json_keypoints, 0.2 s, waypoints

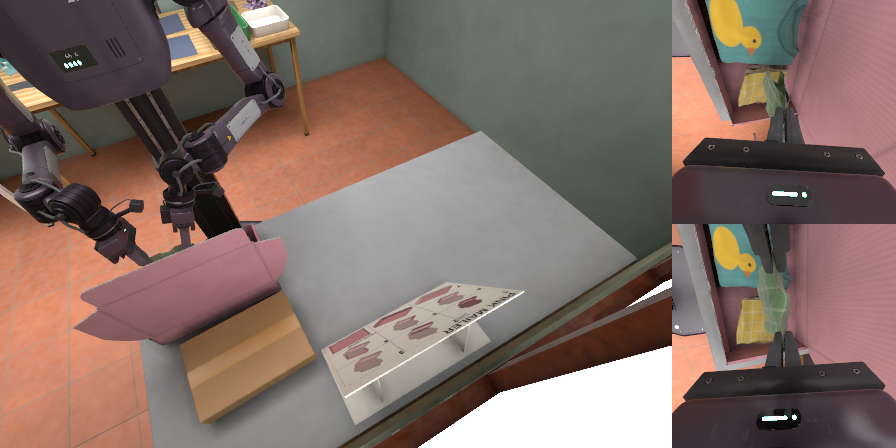R 382 -132 213, 34 17 -93, 94 1 34, 3. L 377 -34 218, 33 -35 -88, 94 1 35, 3. Base. Camera 924 143 885, -51 23 -83, 47 88 -4
{"right": {"points": [341.2, -151.9, 324.1, 371.1, -131.7, 209.1, 392.3, -131.4, 216.9]}, "left": {"points": [337.2, 8.2, 322.7, 387.3, -34.1, 221.5, 366.0, -34.4, 213.7]}, "base": [0.0, 0.0, 0.000]}

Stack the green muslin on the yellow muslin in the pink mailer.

{"right": {"points": [342.1, -152.0, 323.7, 373.1, -132.5, 209.0, 392.0, -132.3, 215.9]}, "left": {"points": [337.6, 9.6, 322.6, 386.9, -32.4, 221.0, 367.4, -32.8, 213.8]}, "base": [-3.5, -29.3, 0.002]}
